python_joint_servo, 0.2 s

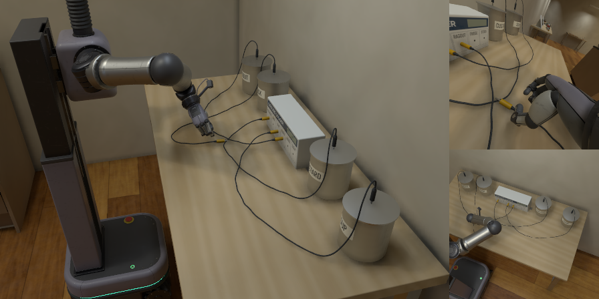R joints 111 44 46 129 60 98 13, 427 -206 43, 48 -6 -88, -12 -99 0, 13, tips 14 21 90, 14 58 91, 6 37 62, -9 34 56. Torso joints 767. Base. Camera 185 -1408 795, 19 81 -56, 97 -24 -2
arm.servo_j([1.934, 0.765, 0.809, 2.255, 1.040, 1.706, 0.233])
arm.gripper.move(0.013)
arm.move_thumb(0.014, 0.021, 0.090)
arm.move_index(0.014, 0.058, 0.091)
arm.move_middle(0.006, 0.037, 0.062)
arm.move_ring(-0.009, 0.034, 0.056)
torso.move(0.767)
base.move(0.000, 0.000, 0.000)

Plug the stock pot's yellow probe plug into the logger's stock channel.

arm.servo_j([1.888, 0.757, 0.814, 2.227, 1.015, 1.698, 0.237])
arm.gripper.move(0.014)
arm.move_thumb(0.013, 0.021, 0.090)
arm.move_index(0.014, 0.059, 0.091)
arm.move_middle(0.006, 0.037, 0.063)
arm.move_ring(-0.009, 0.034, 0.055)
torso.move(0.768)
